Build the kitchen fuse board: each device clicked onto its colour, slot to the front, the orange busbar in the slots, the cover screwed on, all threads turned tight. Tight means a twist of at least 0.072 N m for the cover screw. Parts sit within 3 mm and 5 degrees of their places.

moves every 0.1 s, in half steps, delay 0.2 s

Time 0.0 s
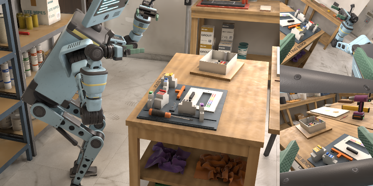C525 R490642671589507545546485412110e436714642 L505638809500507400404472498110e474702880

hold
R500496500 L500496500
R498488500e491488498 L498488500e495484507
R498478500e487478497 L498478500e491470512
R498468500e485468497 L498466500e489458513
R500460500e487460497 L500458500e490452510
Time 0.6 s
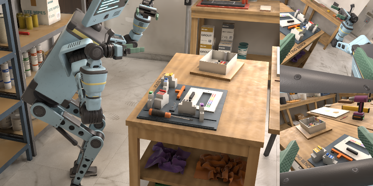C525 R490638671589507545546485412110e434711642 L505634809500508400404472498110e473699882

R500450500e488450492 L500450498e492444510
R498446500500500498500e488446491 L498446500500500498500e495442507
R498450500e490450492 L498450500e495446505
R500458498e493456497 L500456500e495452503
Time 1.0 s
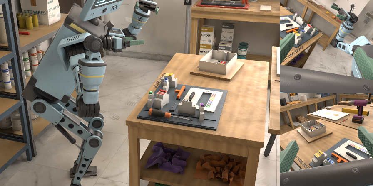C525 R490629671589507545546484412110e431701640 L504624809500507400404473498110e472687884

R502458498e494458499 L500460500e495454503
R500456500e493456497 L500458500e493452504
R498460502e494458499 L500460500e493454504
R500460500e496460499 L500458500e494454501
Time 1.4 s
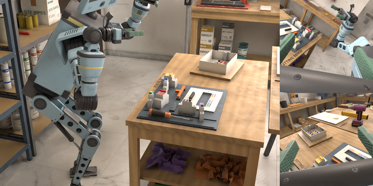C525 R489619671589506545546484412110e430691639 L504615809500507400404473498110e470677884

R500460500e496460501 L500458500e494454501
R500458500e496458499 L500458500e492452502
R498456500e494456499 L498456500e492452502
R498454500e494454499 L498454500e492450502
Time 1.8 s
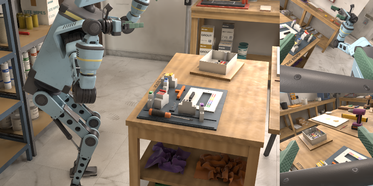C525 R489610671589506545546484412110e429682639 L504606809500507400404473498110e469667885

R500456498e494458501 L500456500e490450502
R500458498e494458501 L500458500e490450502
R500456500e492456502 L500456500e490448500
R500456500e490456502 L500458500e488448501
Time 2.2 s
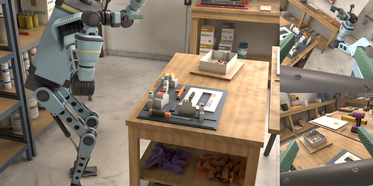C525 R489600671589506545546484412110e428672639 L504596809500507400404473498110e467656885

R500456500e491458504 L500458500e485448499
R500462500e489460507 L502460500e484448500
R502470502e486466509 L502470500e480454501
R504482501e486476509 L504484499e480466501
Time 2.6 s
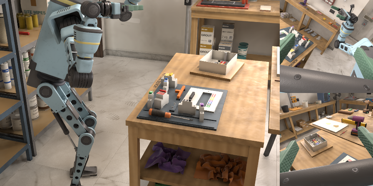C525 R489590671589506545546484412110e426662640 L504586809500507400404473498110e464645885

R506492501500500502500e487486505 L504494501500500502500e486480501
R506502499 L506504501
hold
R498498500
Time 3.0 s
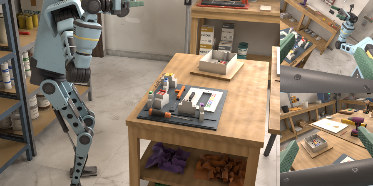C525 R490589671589507545546485412110e423659641 L505585809500507400404472498110e461640885

hold
hold
B501499498
B504496492
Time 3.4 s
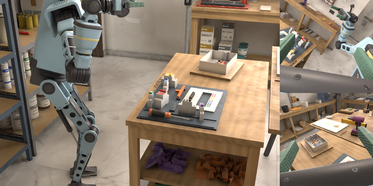C525 R490589671589507545546485412110e423660641 L505585809500507400404472498110e461640885

B509491481
B514486470
B518481460
B522476451
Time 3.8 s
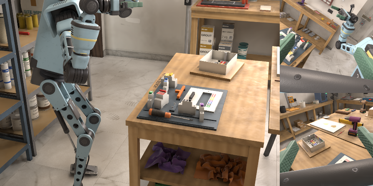C525 R488589663591507541541485410110e420659636 L510585801495507400404472503110e470640878

B525472443
B528469436
B531466430
B533463426
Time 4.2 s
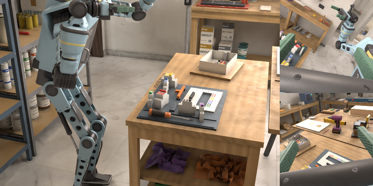C525 R479589637597507525526485405110e408659622 L523585769479507403406472519110e497640852

B534461422
B534461421
B534460419
B534460420
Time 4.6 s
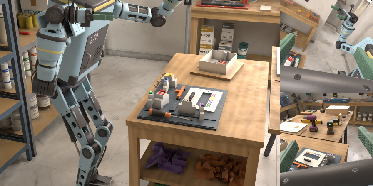C525 R457589600600507499500485401110e387659606 L534585715454507411414472542110e527640809

B533462423
B532465428
R498498502 B530467432
B527470439
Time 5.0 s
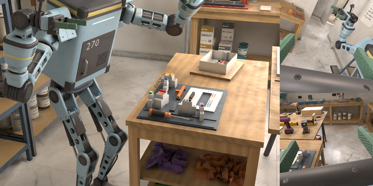C525 R430589573597507477478485404110e363659595 L531585668435507424426472561110e546640760

B523474447
B520479455
B516483464
B512488474
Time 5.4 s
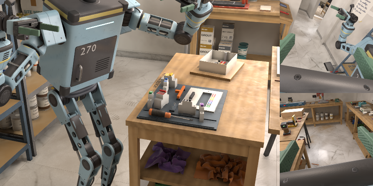C525 R409589558592507462464485408110e344659590 L523585637424507435436472572110e552640723

B507493485
hold
hold
L505510503508500500500 B500500500
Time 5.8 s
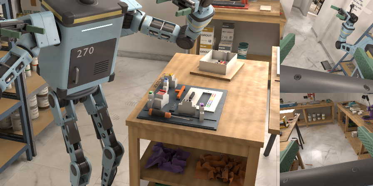C525 R403589555591507459460485410110e338659589 L521585629422507438439472574110e553640711

L509524496519498502495
L514538491529496502500
L517544492535496500495
L519546494539494501500
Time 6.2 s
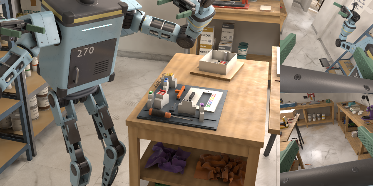C525 R403589555591507459460485410110e338659589 L523591629423516439438461568102e554639713

L519548494539492501497
L521548493537490500500
L521548491537490500497
L521546493537490500500
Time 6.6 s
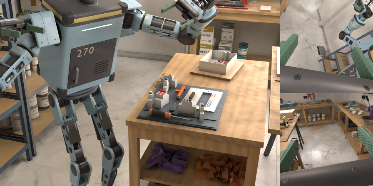C525 R403589555591507459460485410110e338659589 L527600628426531441435445552099e555635715

L519546494537488500497
L519546494537486500500
L519548494536484498497
L521548493534484498500
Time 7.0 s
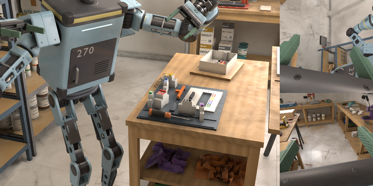C525 R403589555591507459460485410110e338659589 L531611626431548446432432526090e556632715

L521546493534484498497
L521548495534482498500
L521546493534480496497
L521546495532480497500
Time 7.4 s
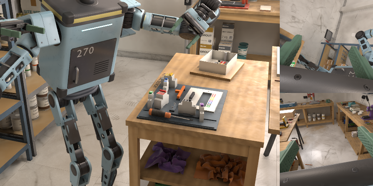C525 R403589555591507459460485410110e338659589 L535620625437561451429429503087e556629715

L521544493532478495497
L521546495532478495500
L521546495530476495497
L521546495530476495500
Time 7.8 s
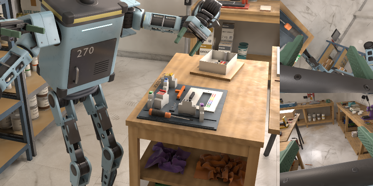C525 R403589555591507459460485410110e338659589 L540630624447573458429434475081e556627713

L521544495529476493497
L521546495527474492500
L521544493527474492497
L523544495527472492500
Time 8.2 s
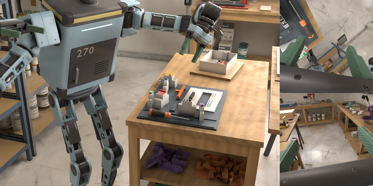C525 R403589555591507459460485410110e338659589 L545640623457584466434445449075e555625711

L523544495525472492497
L523546495524472490500
L521544495522472489497
L521542495522470489500
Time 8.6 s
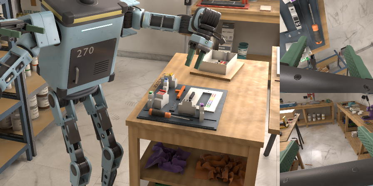C525 R403589555591507459460485410110e338659589 L550650622469592475444461427069e554625707

L521544495522470489497
L521544495520470487500
L524544497519470485497
L523546495517470486500
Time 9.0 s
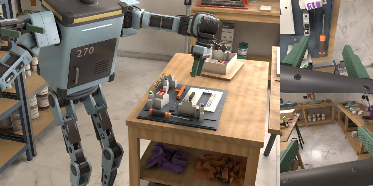C525 R403589555591507459460485410110e338659589 L554659621481597485460478411063e553625703

L521550495517470486497
L522560497517468486500
L519562496513472485500
L516556496509480488500
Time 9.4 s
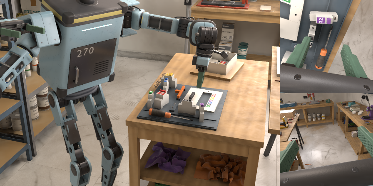C525 R403589555591507459460485410110e338659589 L559670620494600495480494402057e551626698

L508542498505490495500
L502524500502496498500
L500508500
hold
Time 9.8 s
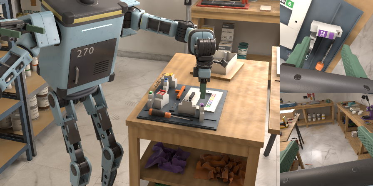C525 R403589555591507459460485410110e338659589 L561680620500600500490500400057e549630696

hold
L502516500
L502534500
L502544500500498500500
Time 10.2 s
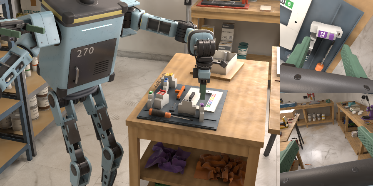C525 R403589555591507459460485410110e338659589 L562682620500600500490500401057e549630696

L502544500
L502540500
L500538500
L500532500
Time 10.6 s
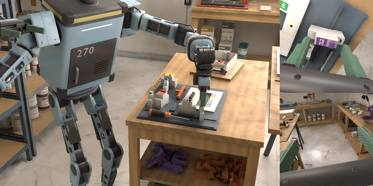C525 R403589555591507459460485410110e338659589 L562690620500600500491500400057e548634696

L500528500
L500516500
hold
hold
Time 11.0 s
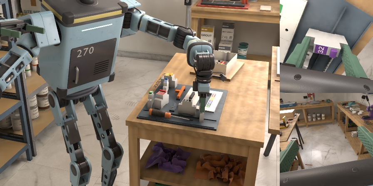C525 R403589555591507459460485410110e338659589 L562696620500600500491500400057e548637695

L500500500500500500460
L500500500500500500460
L500500500500500500460
L500500500500500500490
L500500500500500500490
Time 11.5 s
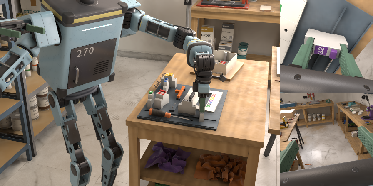C525 R403589555591507459460485410110e338659589 L562696620500600500491500400044e548637695

L500500500500500500490
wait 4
L500478500
L500454500
L502424500
L501410504
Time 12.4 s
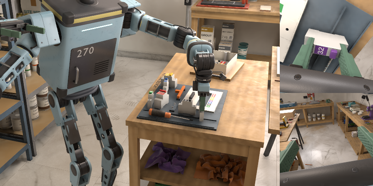C525 R403589555591507459460485410110e338659589 L562689620500600500491500400044e548635696

L506404517500506500500
L510414535500514502500
L521448565500524500500
L530480587500532500500
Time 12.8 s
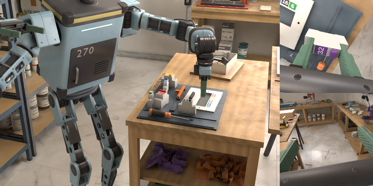C525 R403589555591507459460485410110e338659589 L564670625500600499484499401044e551626699

L535500597502536500500
L533500599502538500500
L533500597500538500500
L533500599500536502500
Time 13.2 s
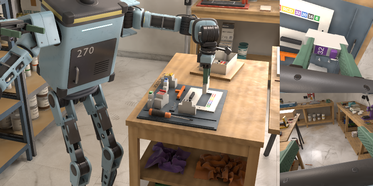C525 R403589555591507459460485410110e338659589 L570670643501600500461500408044e557626718

L533500599502536502500
L533500597502538500500
L535500597500538500500
L535500597500536500500
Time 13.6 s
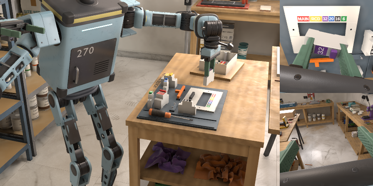C525 R403589555591507459460485410110e338659589 L577670667500600500434500425044e558625738

L533500597500536500500
L533500597500538500500
L533500599500538500500
L533500597500536500500
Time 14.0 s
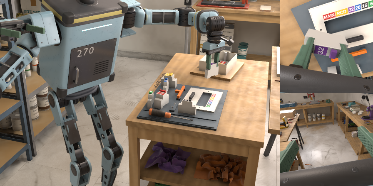C525 R403589555591507459460485410110e338659589 L584670688500600500416500445044e555624756

L535500597502536500500
L535500597502538500500
L533500597500538500500
L533500597500536500500
